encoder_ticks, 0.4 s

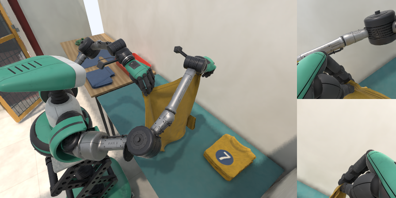R joints 121 49 -82 68 -84 61 -158, 664 -251 1296, 29 36 -89, 94 6 33, 0, tips 13 42 124, 21 48 125, 5 52 127, -12 47 122, -28 49 109. L joints 132 8 -80 86 114 -47 0, 358 -244 1305, 22 -35 -91, -4 93 -37, 0, tips 15 -41 125, 22 -50 126, 6 -49 127, -12 -47 122, -28 -49 109. Torso joints 249. Base. Camera 96 -683 1717, 40 64 -66, 84 -54 -2
3426,2601,1114,2824,1089,2737,254,0,13,42,124,21,48,125,5,52,127,-12,47,122,-28,49,109,3552,2139,1141,3028,3342,1519,2048,0,15,-41,125,22,-50,126,6,-49,127,-12,-47,122,-28,-49,109,249,0,0,2048

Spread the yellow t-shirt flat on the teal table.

3386,2599,1084,2920,1035,2683,319,0,20,78,104,19,28,115,5,38,120,-12,48,122,-28,49,109,3518,2264,1097,3201,3310,1577,2079,0,20,-79,104,19,-29,115,5,-36,120,-12,-47,122,-28,-50,109,249,0,0,2048
